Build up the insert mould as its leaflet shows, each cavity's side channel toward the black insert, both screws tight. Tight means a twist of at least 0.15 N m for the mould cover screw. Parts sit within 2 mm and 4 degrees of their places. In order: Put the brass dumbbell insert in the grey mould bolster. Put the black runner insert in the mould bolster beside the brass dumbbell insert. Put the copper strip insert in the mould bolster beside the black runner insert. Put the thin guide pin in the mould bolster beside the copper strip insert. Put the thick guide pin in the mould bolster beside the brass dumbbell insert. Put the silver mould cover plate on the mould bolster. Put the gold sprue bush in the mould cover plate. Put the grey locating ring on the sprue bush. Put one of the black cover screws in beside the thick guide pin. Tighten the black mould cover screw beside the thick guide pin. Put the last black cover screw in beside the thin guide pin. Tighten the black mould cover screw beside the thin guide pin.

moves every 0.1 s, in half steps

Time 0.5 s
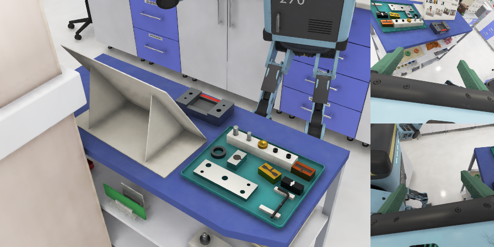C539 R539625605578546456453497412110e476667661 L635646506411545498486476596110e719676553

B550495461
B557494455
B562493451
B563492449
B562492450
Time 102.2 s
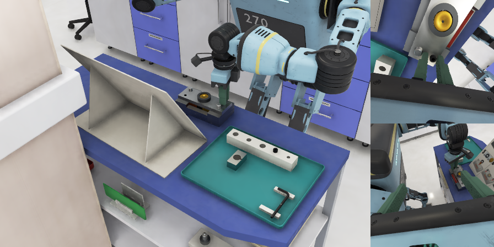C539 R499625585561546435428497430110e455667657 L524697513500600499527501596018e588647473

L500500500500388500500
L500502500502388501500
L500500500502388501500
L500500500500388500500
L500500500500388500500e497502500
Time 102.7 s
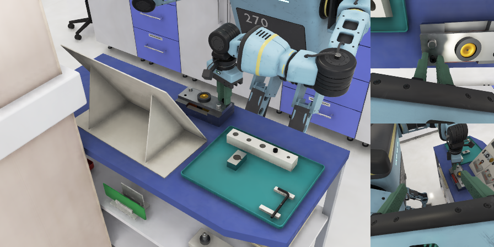C539 R499625585561546435428497430110e455667657 L524697513500600500431501572018e588649473

L499500502500390500500
L500500500500388500500
L500500500500388500500
L500500500502390501500
L500500500502396501482
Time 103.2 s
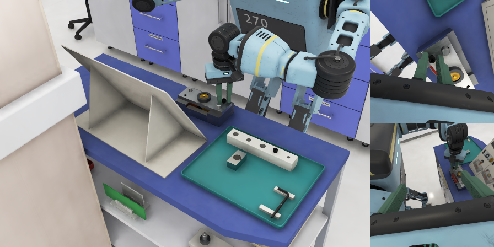C539 R499625585561546435428497430110e454667657 L524697513500600500403500477018e588651473

L500500500500434500500e500498500
hold
L499500502500496500500
hold
hold
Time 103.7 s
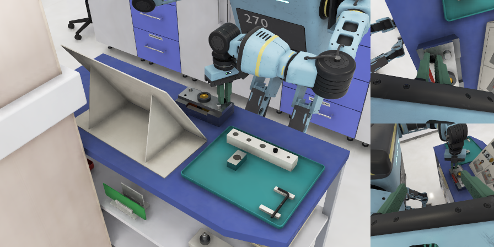C539 R499625585561546435428497430110e455667657 L524697513500600499409500458012e588651473

L500500500500548500500
L500500500500594500500
L500500500498610499500
L500500500498610499500
L500500500498612499500
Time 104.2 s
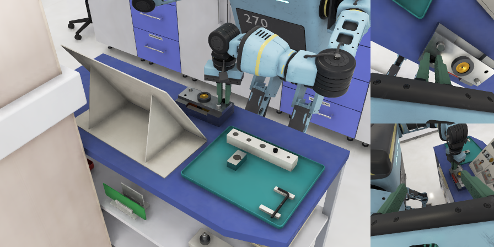C539 R499625585561546435428497430110e455667657 L523697513500600499409500541012e588649473

L502500501498610499500
L503500500498610499500
L503500500498612499500
L503500500498610499500
L504500498498610499500
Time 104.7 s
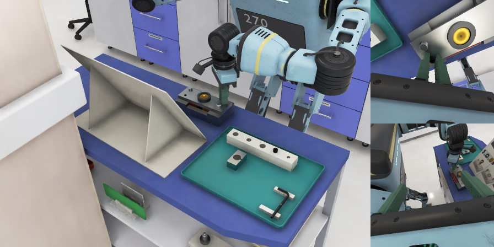C539 R498625585561546435428497430110e455667657 L523697514500600500488500599012e588648473

L504500498498610499500
L503500497498612499500
L504500495498610499500
L504500495498610499500
L504500495497610500500
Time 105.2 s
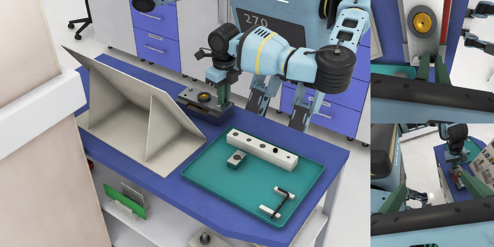C539 R498625585561546435428497430110e455667657 L523697514500600501580500561012e588647473

L502500494497610500500e501486498
L502500494497610500500
L502500494497610500500
L501500493497612500500
L501500493497610500500
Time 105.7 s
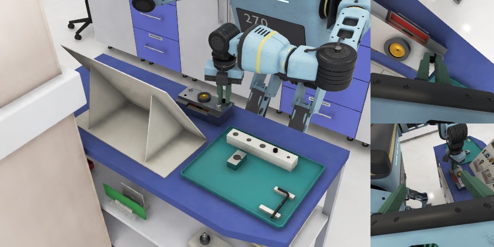C539 R499625585561546435428497430110e455667657 L524697514500600501593500463012e588645473

L501500493497610500500
L500500494497610500500
L498500493497610500500
L498500493497610500500
L497500495497610500500
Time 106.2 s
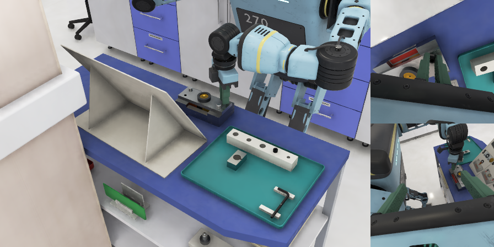C539 R499625585561546435429497430110e455667657 L524697514501600500516500401012e588644473

L498500496497602500514
L498500496499566502506
hold
hold
hold
hold
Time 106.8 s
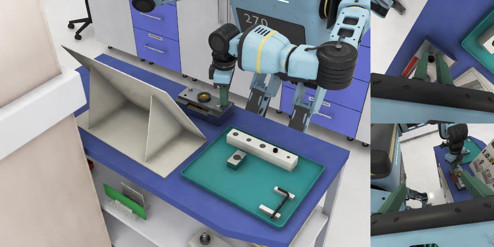C539 R499625585561546435428497430110e455667657 L524697513500600500477500403018e588644473

L500500500500454500500
L500500500500408500500e499496502
L500500500500390500500
L500500500500388500500
L500502500500388500500
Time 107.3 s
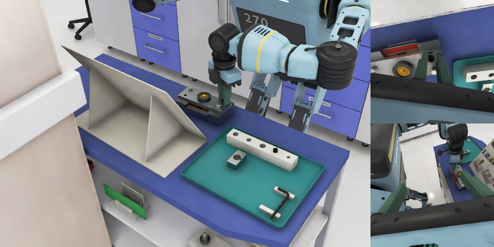C539 R499625585561546435428497430110e455667657 L524697513501600499558499419018e588644473

L499500502502388501500
L500500500502388501500
L500500500500388500500e500500500
L500500500500388500500
L500498500500390500500
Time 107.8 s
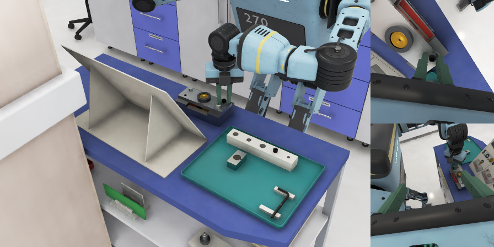C539 R499625585561546435428497430110e455667657 L524697514500600499600500509018e588645473

L500500500500388500500
L498500499502388501500
L500500500502388501500e501502498
L500500500500388500500
L500500500500388500500
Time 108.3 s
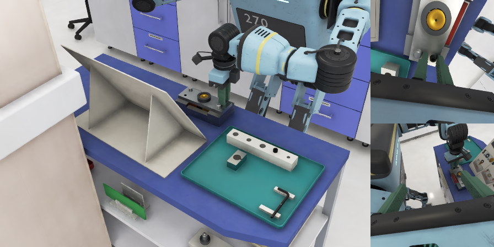C539 R499625585561546435428497430110e455667657 L524697513500600499542500591018e588646473

L500500500502390501500
L502500501500388500500
L500500500500388500500
L500500500500388500500e500502500
L500500500500388500500
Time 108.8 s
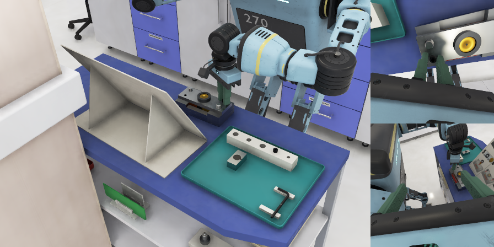C539 R499625585561546435428497430110e455667657 L524697513501600499443501582018e588648473

L500500500500388500500
L499500502502388501500
L500500500502388501500
L500500500500388500500
L500500500500388500500e499502502
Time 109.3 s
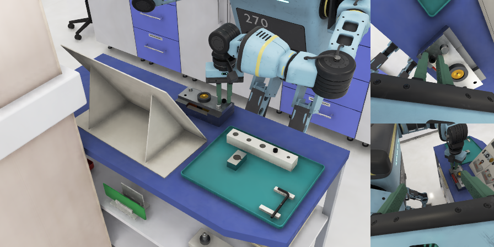C539 R499625585561546435428497430110e455667657 L524697513500600499400500493018e588651473

L500500500500396500482
L500500500500436500500
L500502500500478500500
hold
hold
hold
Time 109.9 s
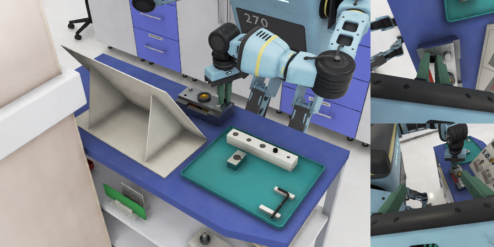C539 R499625585561546435428497430110e455667657 L524697513500600499411500455012e588651474

L499500502500548500500
L499500502500598500500
L500502500500618500500
L500502500500620500500
L500502500498620499500
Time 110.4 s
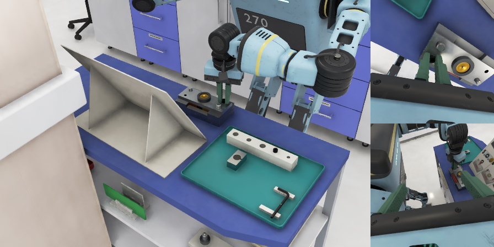C539 R499625585561546435428497430110e455667657 L523697513500600500410500543012e588650473

L502502501498620499500
L503502500498620499500
L503502500498620499500
L504502498498620499500
L504502498498618499500
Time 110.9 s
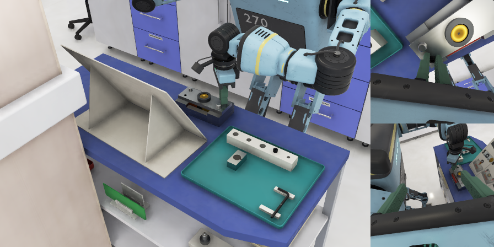C539 R498625585561546435428497430110e455667657 L523697514500600500499500600012e588648473

L504502498498620499500
L504502495498620499500
L504502495498618499500
L504502495497618500500
L502502494497620500500e501486498
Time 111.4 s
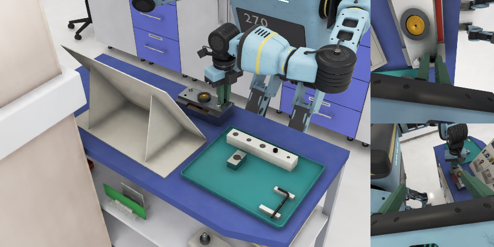C539 R499625585561546435428497430110e455667657 L523697514500600500589500545012e588647473

L502502494497620500500
L502502494497618500500
L501502493497618500500
L501502493497620500500
L501502493497620500500
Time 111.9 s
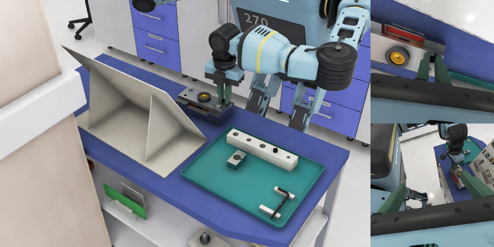C539 R499625585561546435429497430110e455667657 L524697514500600500580500440012e588644473

L500502494497620500500
L498502493497620500500
L497502495497620500500
L498502496497612500515
L498502496497568500506
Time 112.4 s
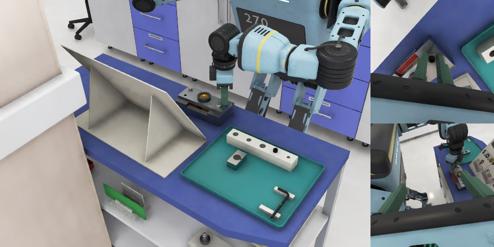C539 R499625585561546435428497430110e455667657 L524697514501600500488500401025e588644473

L497500497499524502500
hold
L500500500500500500500
hold
hold
L500500500500450500500
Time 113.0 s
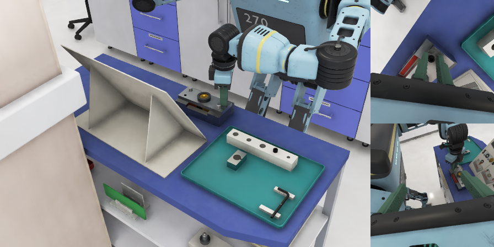C539 R499625585561546435428497430110e455667657 L524698513500600500483500401018e588643473

L500500500500400500500e500498500
L500500500500382500500
L500498500500382500500
L500500500502382501500
L500500500502380501500
